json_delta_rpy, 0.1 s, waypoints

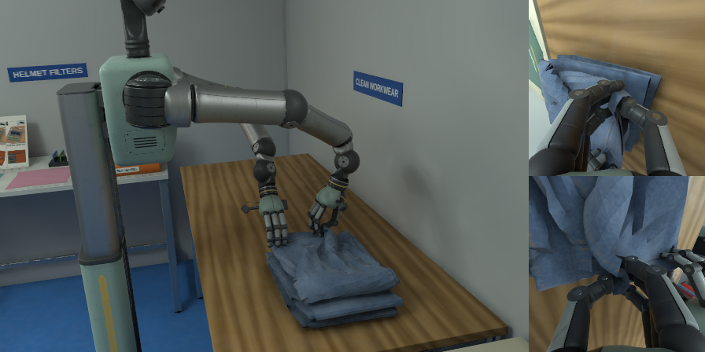R 540 -72 910, -38 1 -93, -92 -9 38, 0, tips 0 -2 142, 23 2 143, 0 15 148, -23 0 142. L 402 -68 886, -1 -59 -81, 1 81 -59, 0, tips 0 3 142, 23 1 142, 0 -14 148, -23 -6 145. Base. Camera 100 -1385 1558, 19 93 -32, 97 -22 -5

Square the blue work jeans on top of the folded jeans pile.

{"right": {"position": {"x": 1.5, "y": -0.8, "z": -0.2}, "rotation": {"roll": -0.5, "pitch": -2.4, "yaw": -0.5}, "thumb": {"thumb_x": 0.0, "thumb_y": -9.1, "thumb_z": 3.0}, "index": {"index_x": 0.0, "index_y": 8.3, "index_z": 3.2}, "middle": {"middle_x": 0.0, "middle_y": -6.0, "middle_z": -1.0}, "ring": {"ring_x": 0.0, "ring_y": 10.2, "ring_z": 4.1}}, "left": {"position": {"x": -1.1, "y": 0.2, "z": -0.1}, "rotation": {"roll": 0.2, "pitch": 0.2, "yaw": 0.8}, "thumb": {"thumb_x": 0.0, "thumb_y": -13.6, "thumb_z": -8.1}, "index": {"index_x": 0.0, "index_y": 0.5, "index_z": -0.7}, "middle": {"middle_x": 0.0, "middle_y": 17.1, "middle_z": -6.2}, "ring": {"ring_x": 0.0, "ring_y": 7.7, "ring_z": -3.4}}}
